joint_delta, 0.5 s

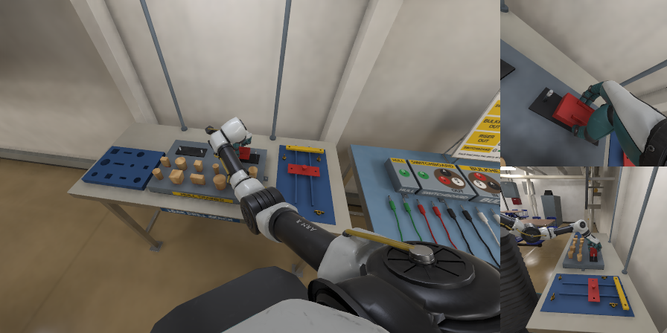R joints 44 -5 50 -27 -64 40, 665 -232 67, 0 0 -100, 85 -53 0, 46, tips 15 15 124, 24 77 125, 6 77 125, -10 42 56, -22 42 51. Torso joints 448. Base. Head -23 49. Camera 66 -34 672, 61 -25 -75, -39 -92 0

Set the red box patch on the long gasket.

R499501486498514507485t502529493i499485497m500485495r500500500l501499501 E501500
